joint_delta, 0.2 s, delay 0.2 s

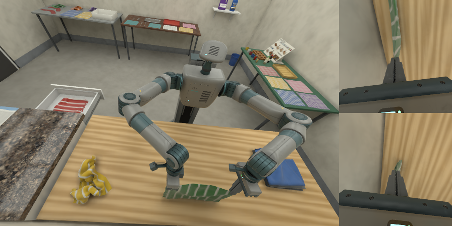R joints 106 29 -98 81 -86 84 -40, 743 -178 1052, 22 1 -97, -97 -2 -22, 2. L joints 109 26 -103 83 96 -81 -34, 736 147 1051, 23 1 -97, -97 -2 -23, 2. Torso joints 666. Base. Camera 856 -241 1752, -63 3 -77, -8 99 11

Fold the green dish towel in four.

R467527481577422435562498 L470521479572419560566498 B500500500
